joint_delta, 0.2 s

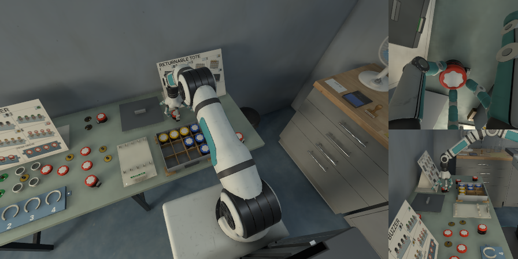R joints -3 66 63 0 50 -142, 735 36 843, 0 0 -100, -82 57 0, 51, tips 0 -33 147, 110 -36 132, 20 27 147, -20 27 147, -109 -35 132. Torso joints 752. Base. Camera 13 163 1687, 54 -19 -82, -33 -95 0

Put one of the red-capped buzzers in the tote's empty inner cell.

R500500500500500500485t500502499i499500501m499499499r501498499l504501503 B500500500
